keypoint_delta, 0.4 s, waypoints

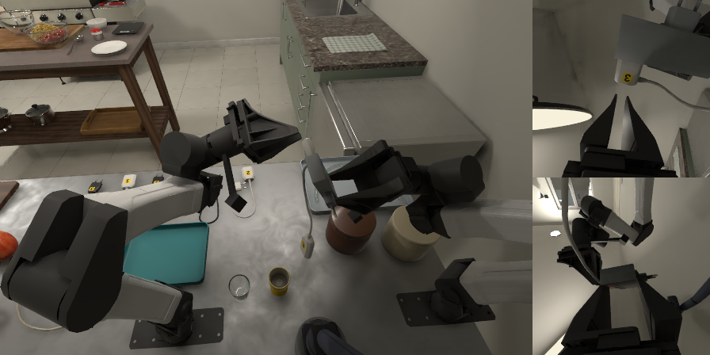R 105 355 292, -92 -32 -24, 17 23 -96, 43. L 37 268 338, 91 -41 8, 37 88 31, 15. Camera 640, -2 74 67, 100 3 0

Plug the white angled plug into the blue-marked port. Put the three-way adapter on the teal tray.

R500500500502502491498498510 L511498500501501496501501497
